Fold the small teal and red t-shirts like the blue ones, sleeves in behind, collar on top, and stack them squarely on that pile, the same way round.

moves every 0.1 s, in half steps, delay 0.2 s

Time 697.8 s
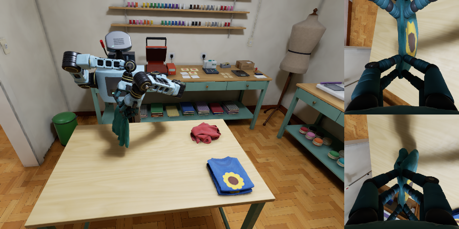C532 R434630485474591468584538540002t518489628i519507628m481509629r481490629e372576500 L448629458455589511583538540000t518510629i519493628m481488630r481507628e513613507

R490492486496472507500 L518492503496472507500
R492492485496470507500i500470479 L518492503496470507500
R494494486496468507500 L520494504496470505500
R495494484496468505500 L522494505496468505500
R495494482494466505500 L523494507496466505500
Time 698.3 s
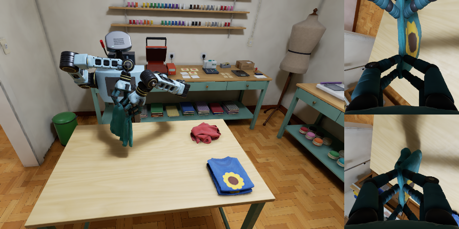C532 R433628482477589461572543555002t518489628i519507628m481509629r481490629e369576499 L451627458450586498572543555000t518510628i519493628m481488630r481507628e520614512

R498494480494466505500e478500497 L524494510496466505500
R500494479495464503500 L526494510497464503500
R503496478497462503500 L528494511497464503500
R505496477497460503500 L531494510497462503500e532494539
R508496475495460503500t500521489 L531496510497460501500r500470479
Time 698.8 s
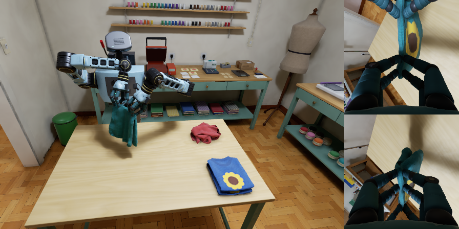C532 R433627477485587453555547569002t518489628i519507628m481509629r481490629e365576498 L457627458449584483555547569000t518510628i519493628m481488630r481506627e528616518

R510496474496458501500 L532496512497458501500
R515496473496458501500r500533477 L533498515497458501500m500535476
R517498472497458501500 L535498515497458501500i500531478
R519498474497460501500 L533498515497460501500
R518498476498464499500 L529498513498464499500
